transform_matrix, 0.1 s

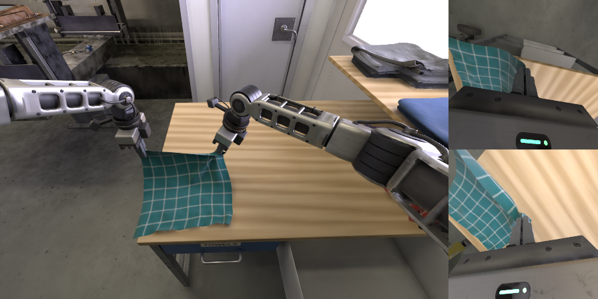R 546 12 923, 15 31 -94, 90 -44 0, 2. L 540 263 911, 0 0 -100, 100 3 0, 2. Base. Head 0 46. Camera 121 0 1357, 70 0 -72, 0 -100 0
right matrix: 0.415 0.897 0.154 0.546 0.842 -0.443 0.308 0.012 0.344 0.002 -0.939 0.923; gripper: 0.002
left matrix: -0.031 1.000 0.000 0.540 1.000 0.031 0.003 0.263 0.003 0.000 -1.000 0.911; gripper: 0.002
base: 0.000 0.000 0.000
head: -0.001 0.798

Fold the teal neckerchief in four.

right matrix: 0.415 0.897 0.154 0.547 0.842 -0.443 0.308 0.014 0.344 0.002 -0.939 0.923; gripper: 0.000
left matrix: -0.031 1.000 0.000 0.543 1.000 0.031 0.003 0.265 0.003 0.000 -1.000 0.911; gripper: 0.003
